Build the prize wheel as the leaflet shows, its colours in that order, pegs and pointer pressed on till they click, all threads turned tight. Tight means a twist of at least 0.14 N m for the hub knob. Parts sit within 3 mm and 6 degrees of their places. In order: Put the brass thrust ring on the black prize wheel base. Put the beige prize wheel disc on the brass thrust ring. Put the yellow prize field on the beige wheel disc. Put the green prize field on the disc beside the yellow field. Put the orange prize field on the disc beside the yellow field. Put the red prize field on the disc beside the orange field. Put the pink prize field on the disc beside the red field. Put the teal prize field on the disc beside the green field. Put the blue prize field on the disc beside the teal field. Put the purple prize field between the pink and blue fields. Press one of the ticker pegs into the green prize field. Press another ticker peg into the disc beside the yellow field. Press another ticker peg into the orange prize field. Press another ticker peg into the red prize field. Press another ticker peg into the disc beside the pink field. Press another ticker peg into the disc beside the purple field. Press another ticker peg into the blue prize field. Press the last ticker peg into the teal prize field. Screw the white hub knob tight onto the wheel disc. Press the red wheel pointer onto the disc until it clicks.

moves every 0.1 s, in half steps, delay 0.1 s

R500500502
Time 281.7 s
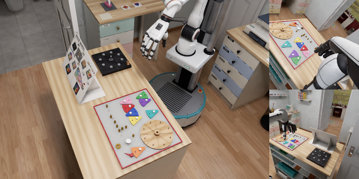C549 R549741538500600500434501425136t521485675i530648677m506649678r482650673l460647646e635680644

B502503500
B507509500
B514518500
R501500496 B521528500
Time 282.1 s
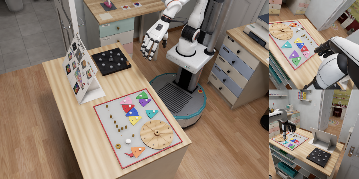C549 R549741536500600500434500425136t521484675i530648677m506649678r482650673l460647646e635680642

B526535500
B531542500
B535547500
B538550500
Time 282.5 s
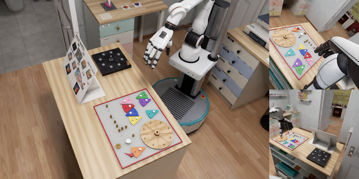C549 R554741516500600500434500425136t521484675i530648677m506649678r482650673l460647646e639680624

B538551500
B538551500
B537549500
B535546500
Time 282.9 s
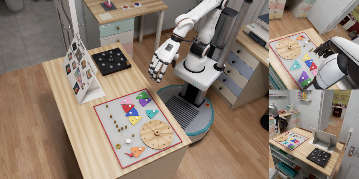C549 R560741488500600501434501425136t521484675i530648677m506649678r482650673l460647646e645680596

B531541500
B525534500
B520527499
B513518500
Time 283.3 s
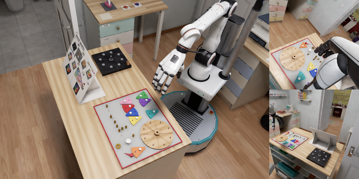C549 R564741465500600501434501425136t521484675i530648677m506649678r482650673l460647646e650679570

B506508500
hold
hold
hold
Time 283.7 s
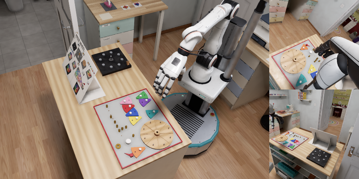C549 R565741463500600501434501425136t521484675i530648677m506649678r482650673l460647646e651680568

hold
hold
Ri498500500m500486500r500495501
Ri495500500m500451489r500467498l502482507
Ri493500499m502422457r502419471l506440504
